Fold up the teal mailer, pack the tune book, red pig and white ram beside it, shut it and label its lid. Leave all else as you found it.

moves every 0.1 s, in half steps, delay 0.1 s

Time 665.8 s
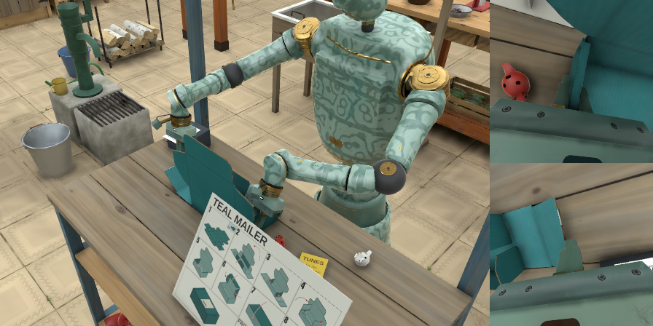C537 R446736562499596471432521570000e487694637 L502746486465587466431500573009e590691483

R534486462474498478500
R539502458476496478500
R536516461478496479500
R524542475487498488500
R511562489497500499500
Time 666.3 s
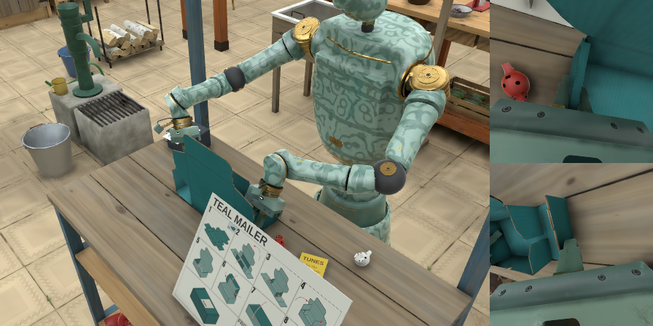C537 R454739553516587454436545562000e489699635 L502746486464587466431500573009e590691483

R505558496507500506500
R504542498510500509500
R507512495501500502500
R510482492487498490500
R514460486480498482500
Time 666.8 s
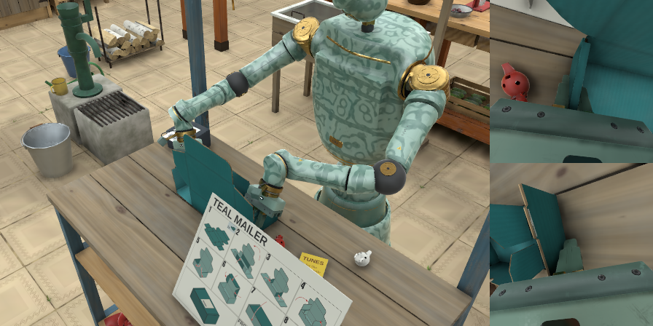C537 R455745552516587454436545562000e491702634 L502746486464587466432500573009e590691483

R519454479476496478500
R527454472473496476500
R530460468473496476500
R521476478483498485500
R509494490
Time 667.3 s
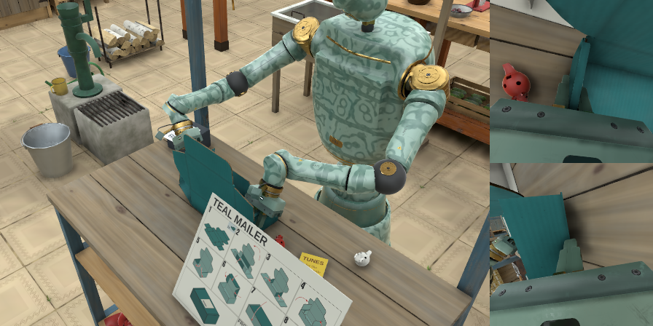C537 R460734546532571438445568549000e491702634 L502746486465587466431501573009e590691483

R505502496497500499500
hold
hold
R491522510494498496540
R482538520490498491540
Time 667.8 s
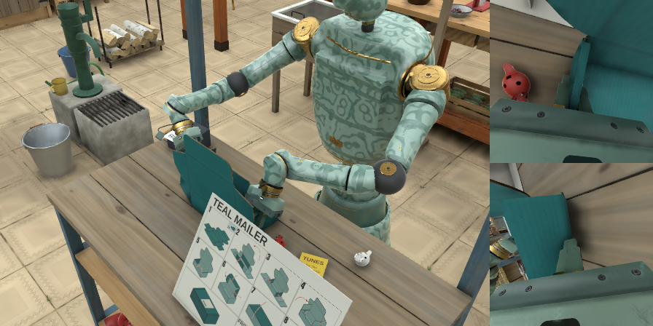C537 R460734546533569436446569547000e491702634 L502746486465587466431500573009e590691483

R491534510489498489540
R508520494490498491535
R522512480
R530508473
R531500470509500507500
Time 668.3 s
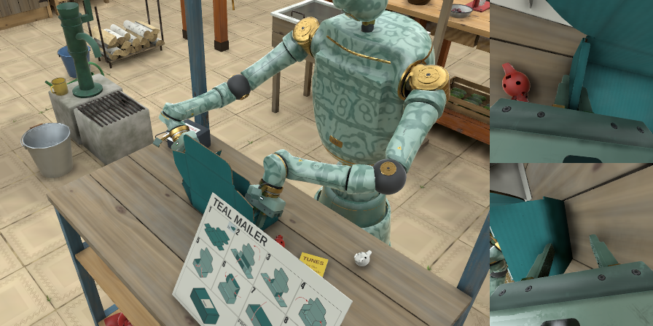C537 R460738546539560430452578540063e493704632 L503746486465588467432501573009e590691483

R530494473516500513500e504506494
R528488473523500519500
R526484474529502523500
R524482475530504526500
R527480472531504528500
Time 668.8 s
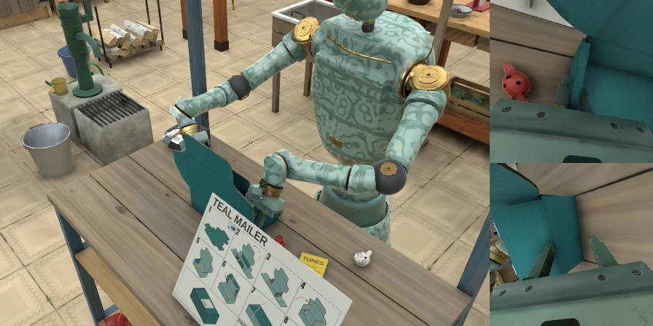C537 R467733539527578443442560555061e492702630 L503746486464587466432500573009e591691483

R536486461532502530500
R539496458534502529500
R531502466534506529500
R524506473530506531500 L495500504499500503500
R510512483525504529500
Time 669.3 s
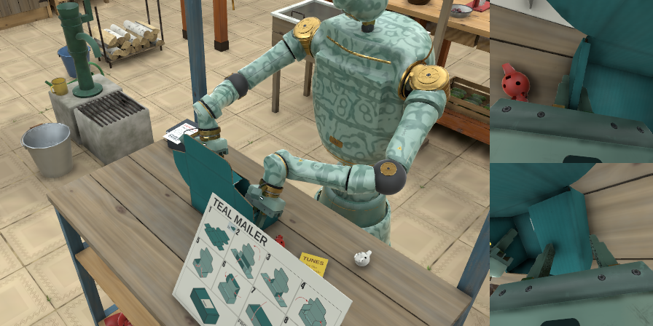C537 R475731530500595469432523570062e491695616 L502746486464587467432500573009e590691483

R495518493520504528500
R484522498511504528500
R479526496502504525500
R476526495497502525500
R474526494493502525500
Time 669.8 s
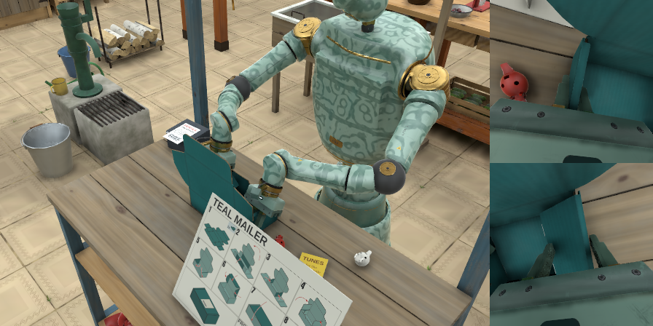C537 R472738528476594478432500573062e493696612 L502746487464587467432500573009e590691483

R472524494489502520500
R471524497485500517500
R475522502488500513500
R482518503493500509500
R490510502
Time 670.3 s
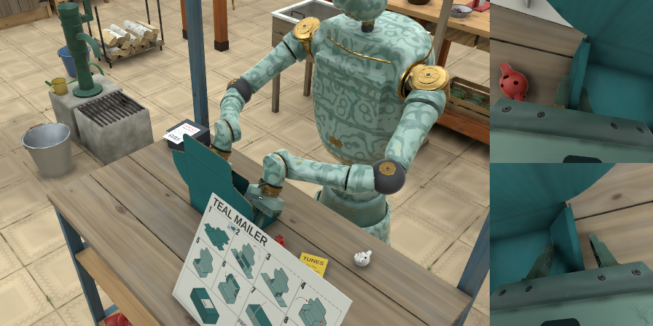C537 R465744527463587469433498574062e494700616 L502746487464587467432500573009e590691483

R496504502499500503500
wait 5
R503500501
hold
hold
hold
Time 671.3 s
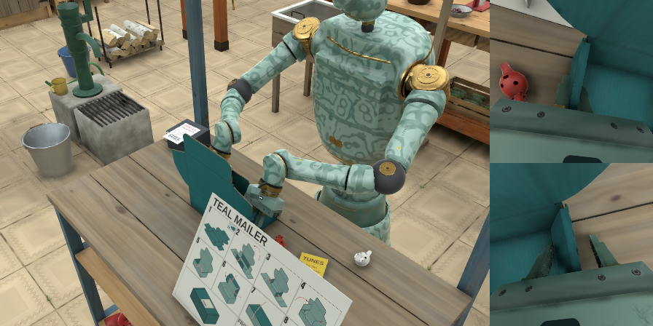C537 R464744527462587468433498574062e494700617 L502746487464587467432500573009e590691483

R499504503500500500460
R497508503500500500460
R497506503500500500460
R492506507503500501477
hold
R497508503
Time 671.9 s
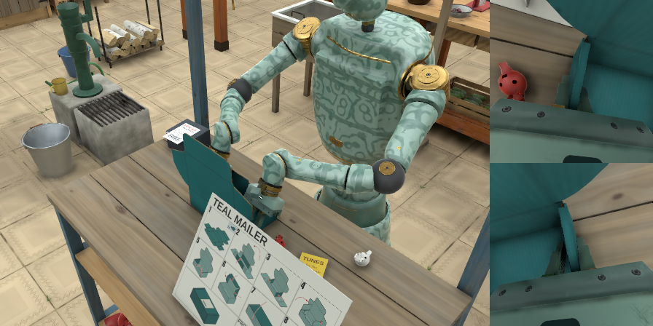C537 R464745528464587467432501574016e494701618 L502746487465588467432500573009e590691483

L501498497
hold
hold
R500514500
R500522500
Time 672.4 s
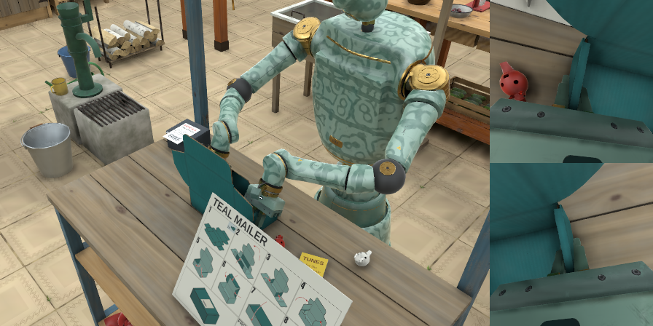C537 R464745528464587467432500573009e493700618 L502746487465588467431500573009e590691483

R500528500
R500534500
R500534500502504504508
hold
R500532500502504504508
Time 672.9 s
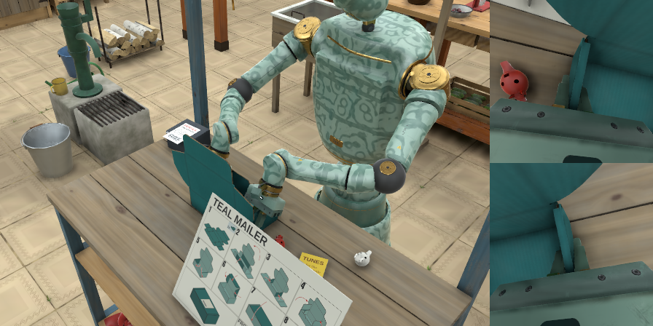C537 R464746528464587467432500573010e494701618 L502746487465588467431500573009e590691483

hold
R500528500
hold
hold
R500514500
R502504506 L497498503
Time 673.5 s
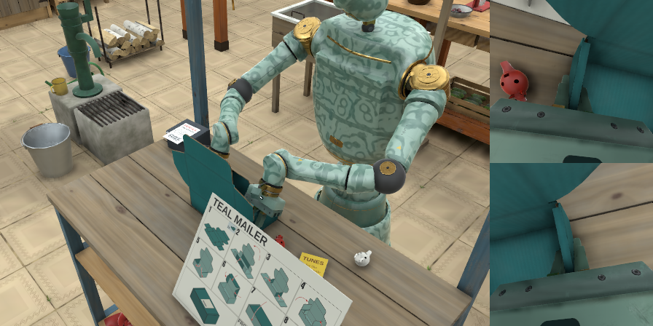C537 R464746528464588467432500573010e494701618 L502746487465588467431500573009e590691483

R509502537500508506500 L499498529497506503500
R519502572500514506500 L502498558499510503500
R522502590500516504500 L503500575499512503500
R520504585502514504500 L501500571499512503500
R512504551502510504500 L500502543501508502500
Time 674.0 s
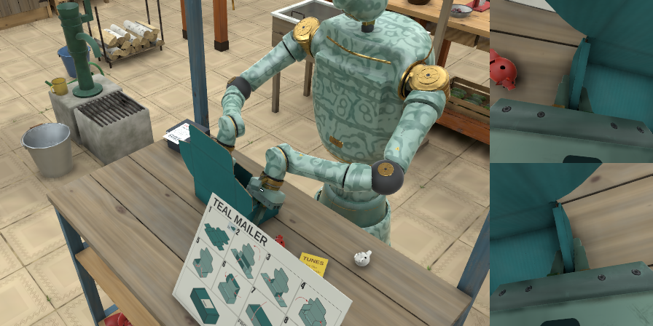C537 R468745543461587471439499579010e493704634 L502745499461587469438500578009e588693485

hold
L501502502
hold
R500498500500500500500
hold
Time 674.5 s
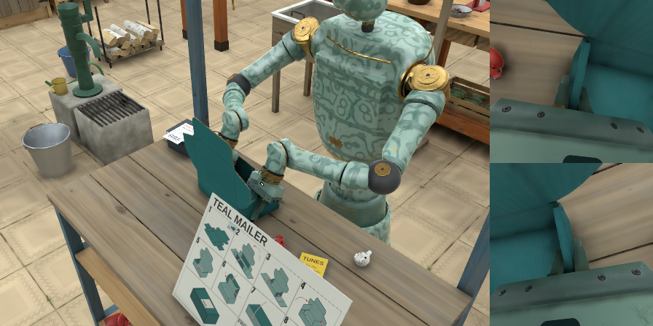C537 R469745547461587472441499580010e493704635 L502745502460587470440500580009e588693486

R500500500
hold
R500500500501500502518 L500500500498500501519
hold
hold
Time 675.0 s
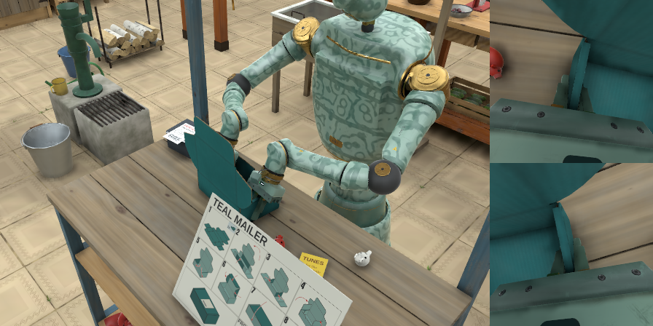C537 R469745548461588472440499580028e493704635 L502745502460587470440500580028e588693486

hold
R500498500 L500500500
R500468500500502504500 L500472500
R500428500 L500434500
R500406500503498501500 L504414498
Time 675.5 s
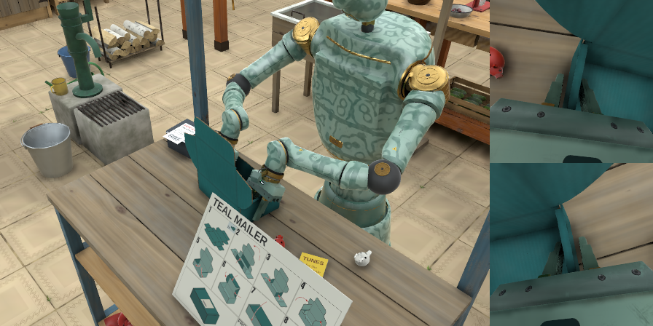C537 R469740547459587472441498581027e491702635 L502741502460587470440500580028e588690484

R498404501504494498500 L505412496502498499500
R490414502509480496500 L522428480508494494500
R483430505516464496500 L545448462513488490500
R483446505517454495500 L563474448518484486500
R483460505517452495500 L573496440521482483500
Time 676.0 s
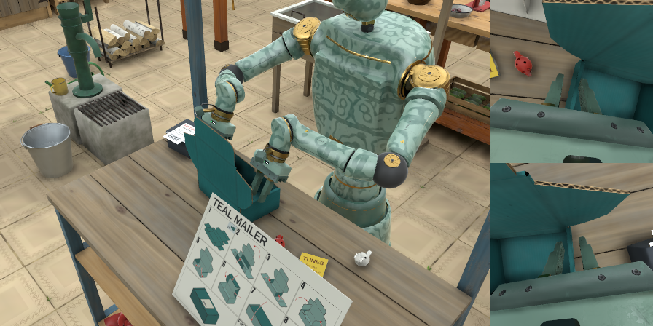C537 R466718548466590472426493567027e485690632 L509722497466590474435497576028e593681477

R479468506516452496500 L576506437521478483500
R479470506513452495500 L574508433519476483500
R481470506510452494500 L569510426515476485500
R483468505510450494500 L563514422512476487500
R481470506508450494500 L555520419508474488500
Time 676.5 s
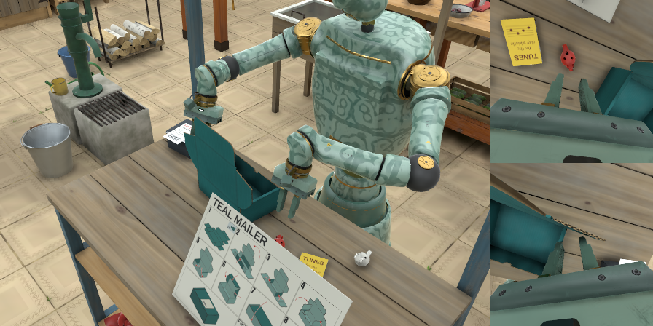C537 R461710550483594472405491529027e483684631 L527723480482597485422495562028e606678470

R481470506504450494500 L548522416503472492500
R481468506502450495500 L543522415500472494500
R481466506502450495500 L539522417496472495500
R481468506500450496500 L527516444497482497500
R481470508498452494500e500480474 L511506478
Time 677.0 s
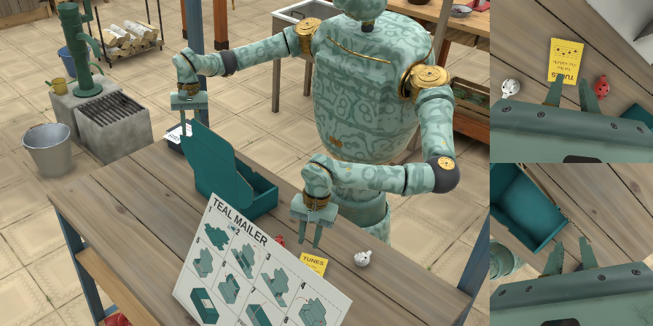C537 R455700551504596473403497475027e481676626 L541730455494599484407500537028e617677468

R481468508495452493500 L501498497
R481468508493452494500
R489478505497468497500
R496492502499488498500
R500498500500498500500
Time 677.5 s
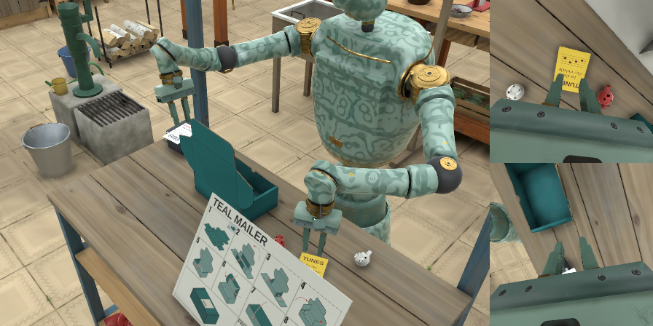C537 R451693552519595474419500441027e481670620 L541730454494599484407501537028e617677468

hold
hold
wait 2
L503498501
hold
L501498502
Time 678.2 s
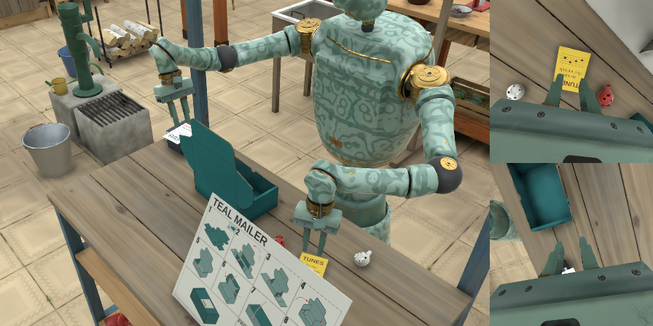C537 R451693552519595474419500441027e481670620 L542730454494598484407501537028e617677468

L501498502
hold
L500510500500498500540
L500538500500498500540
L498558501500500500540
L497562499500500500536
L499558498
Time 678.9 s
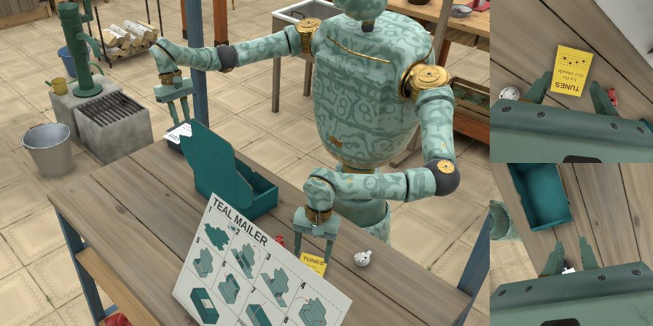C537 R451693552519595474419500441027e481670620 L541739454495599484407501536086e616682469

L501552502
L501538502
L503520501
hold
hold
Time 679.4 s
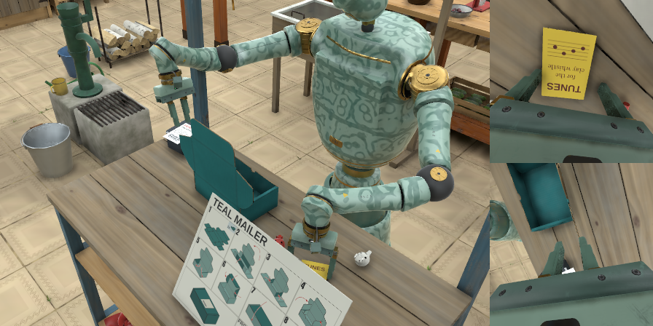C537 R451693552519595474419500441027e481670620 L541749454495599484407501536099e615686471

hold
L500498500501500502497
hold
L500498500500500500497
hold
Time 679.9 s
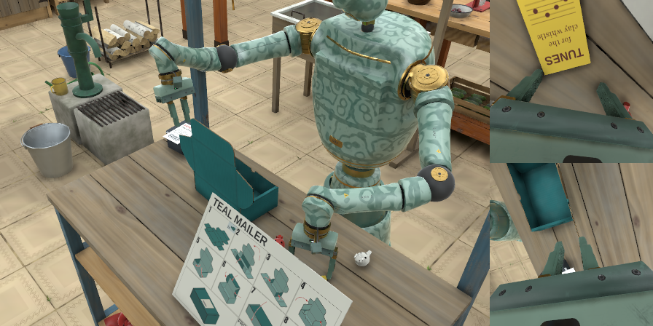C537 R451693552519595474419500441027e481670620 L541749454494599484407500536096e616686471

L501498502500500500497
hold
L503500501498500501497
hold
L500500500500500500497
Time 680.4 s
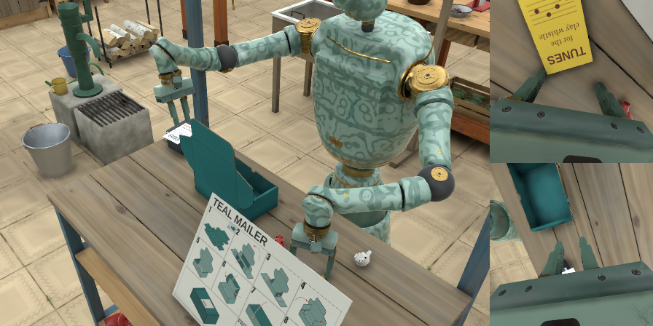C537 R451693552519595474419500441027e481670620 L541749454494598483407500536088e616686471

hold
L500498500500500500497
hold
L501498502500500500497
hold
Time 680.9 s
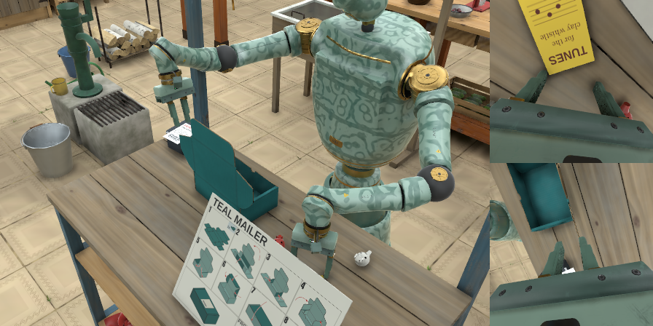C537 R451693552519595474419500441027e481670620 L541749454494598484407500536079e616686471

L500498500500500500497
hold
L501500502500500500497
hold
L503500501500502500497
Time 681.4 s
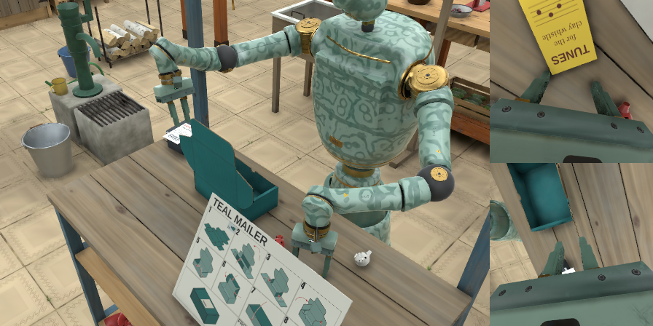C537 R451693552519595474419500441027e481670620 L541749454494598484407500536073e616686471

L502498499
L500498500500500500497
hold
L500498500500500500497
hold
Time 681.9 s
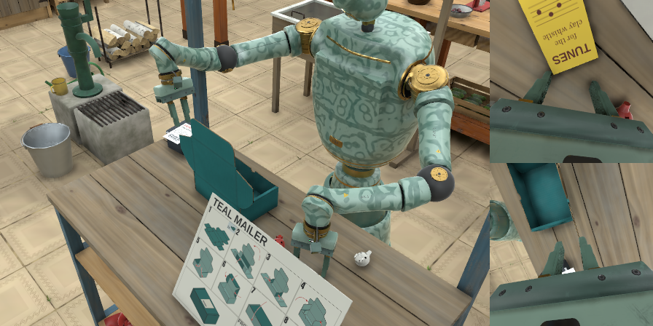C537 R451693552519595474419500441027e481670620 L541749454494598484407500537064e616686471

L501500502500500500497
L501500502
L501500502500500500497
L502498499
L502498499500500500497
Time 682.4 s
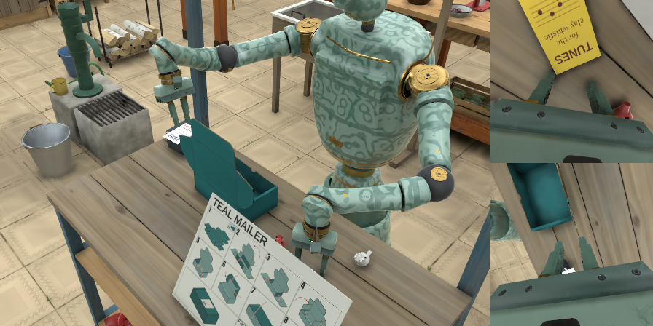C537 R451693552519595474419500441027e481670620 L541749454494598484407500537058e616686471

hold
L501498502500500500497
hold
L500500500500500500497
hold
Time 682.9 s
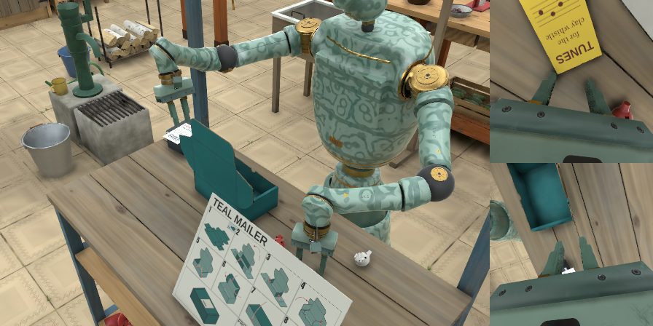C537 R451693552519595474419500441027e481670620 L541749454494599484407501537049e616686471

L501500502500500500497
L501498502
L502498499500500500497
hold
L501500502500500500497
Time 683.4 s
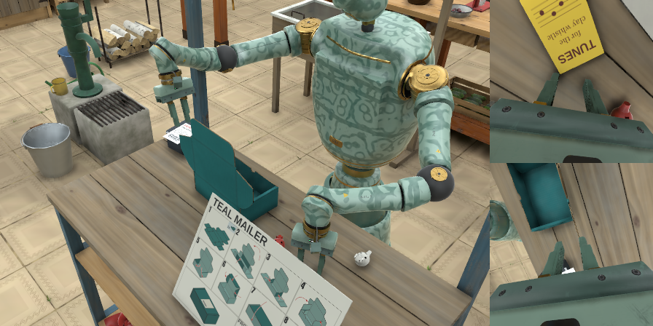C537 R451693552519595474419500441027e481670620 L541749454494599484407501537043e616686471

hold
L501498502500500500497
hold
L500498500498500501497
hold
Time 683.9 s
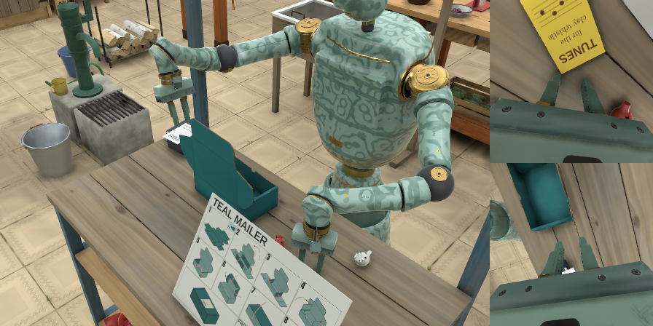C537 R451693552519595474419500441027e481670620 L541749454494599484407501537034e616686471

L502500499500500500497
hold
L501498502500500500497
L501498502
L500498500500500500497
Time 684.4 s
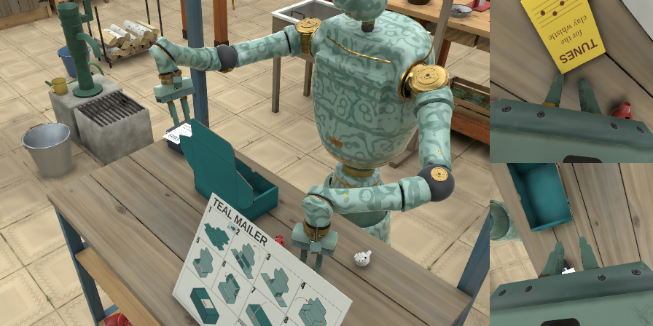C537 R451693552519595474419500441027e481670620 L541749454494598483407501537028e616686471

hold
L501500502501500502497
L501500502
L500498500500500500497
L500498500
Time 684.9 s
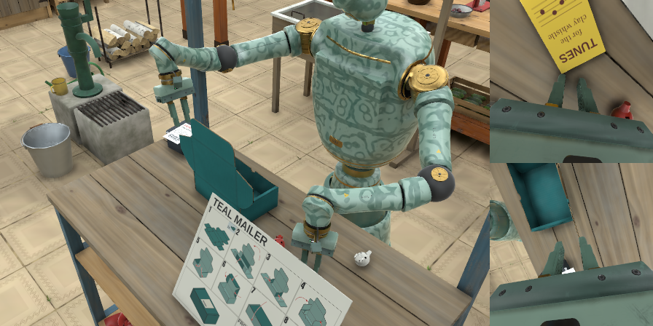C537 R451693552519595474419500441027e481670620 L541749454494598484407500537019e616686471

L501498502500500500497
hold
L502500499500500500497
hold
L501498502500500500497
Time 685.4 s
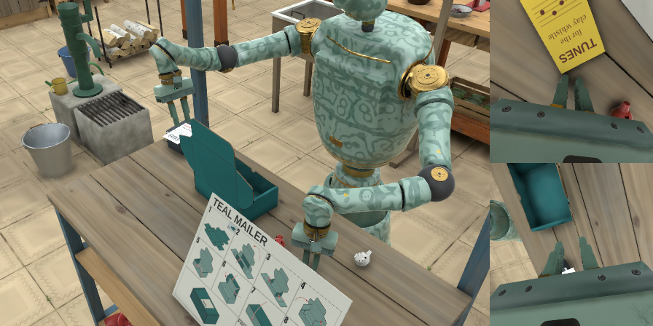C537 R451693552519595474419500441027e481670620 L541749454494598484407500537013e616686471

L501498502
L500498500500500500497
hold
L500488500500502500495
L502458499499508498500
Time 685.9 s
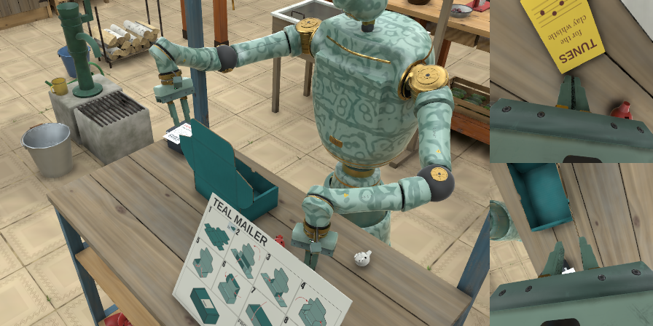C537 R451693552519595474419500441027e481670620 L541749454494599484407500537000e616686471

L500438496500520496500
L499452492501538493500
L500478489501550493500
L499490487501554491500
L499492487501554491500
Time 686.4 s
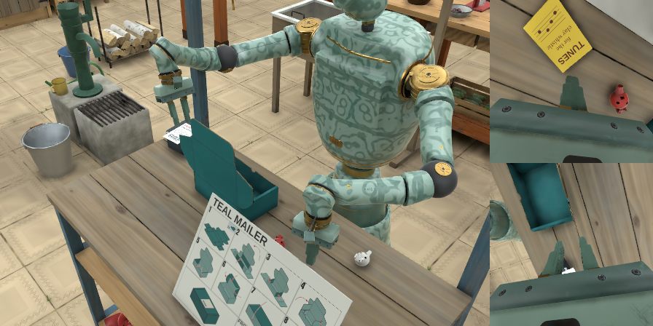C537 R451693552519595474419500441027e481670620 L541739452494599486424504564000e615682469

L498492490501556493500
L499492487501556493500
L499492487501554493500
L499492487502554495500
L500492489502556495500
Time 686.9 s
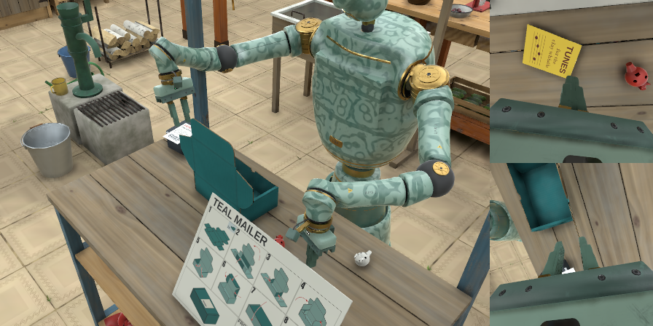C537 R451693552519595474419500441027e481670620 L540737448495599491467507594000e613681469

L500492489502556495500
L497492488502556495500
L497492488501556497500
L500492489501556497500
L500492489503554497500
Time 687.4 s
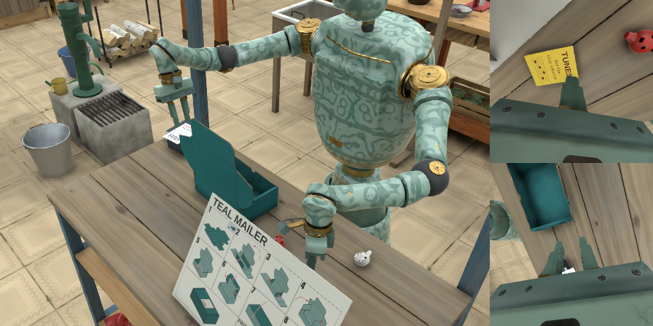C537 R451693552519595474419500441027e481670620 L540735445496600496521505598000e610681470

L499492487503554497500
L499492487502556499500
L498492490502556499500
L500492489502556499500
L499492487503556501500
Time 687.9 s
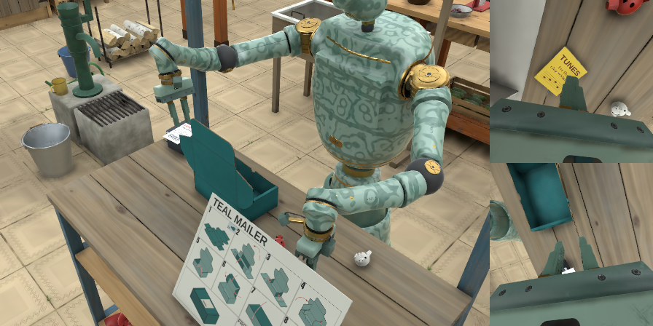C537 R451693552519595474419500441027e481670620 L539733442497600501568501573000e607680471

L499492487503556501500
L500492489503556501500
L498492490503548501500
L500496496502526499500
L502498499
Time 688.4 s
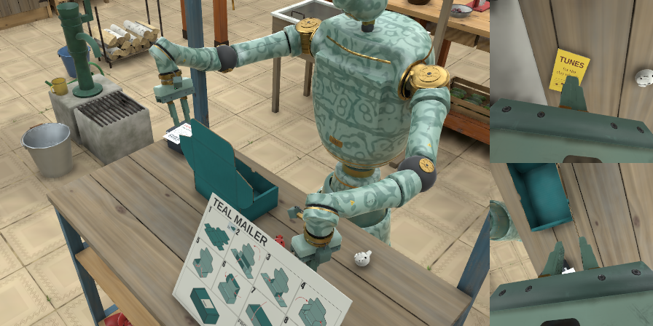C537 R451693552519595474419500441027e481670620 L539731438498600505594500533000e602679472

hold
hold
L500526500500500500540
L497554499500498500540
L499560498498498501540
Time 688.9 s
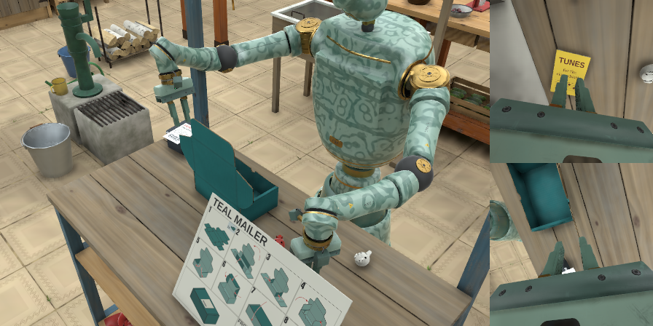C537 R451693552519595474419500441027e481670620 L539737438498600506595500532040e601682473

L500554500498498501540
L501550502500500500540
L500542500500500500519
L500524500
hold
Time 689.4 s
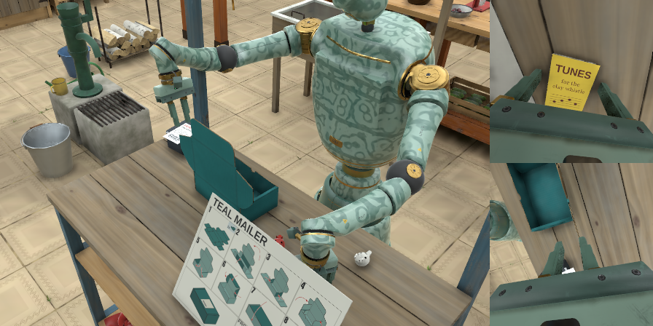C537 R451693552519595474419500441027e481670620 L538749438498600505594500533100e599686476

hold
L502498499
L502500499500500500497
hold
L501498502500500500497
hold
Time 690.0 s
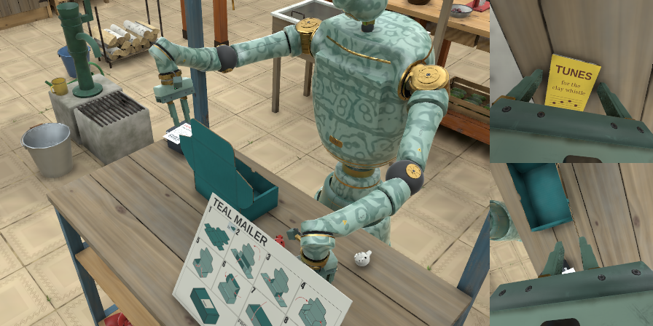C537 R451693552519595474419500441027e481670620 L539750438498600505594500533094e599686476

L500498500498500501497
hold
L503498501500500500497
hold
L500500500500500500497
